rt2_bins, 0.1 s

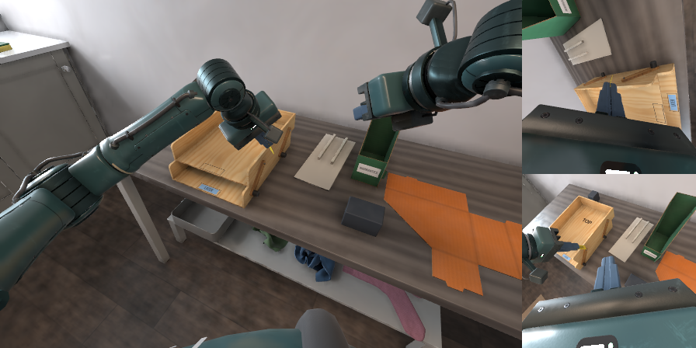R 515 -74 301, 67 35 -66, 47 -88 1, 0. L 572 101 180, 52 -26 -81, -47 71 -53, 0. Base. Head 12 42. Camera 111 17 498, 73 15 -67, 21 -98 0

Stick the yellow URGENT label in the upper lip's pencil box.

0 127 143 129 127 133 123 255 131 139 134 138 137 107 252 128 128 128 128 128
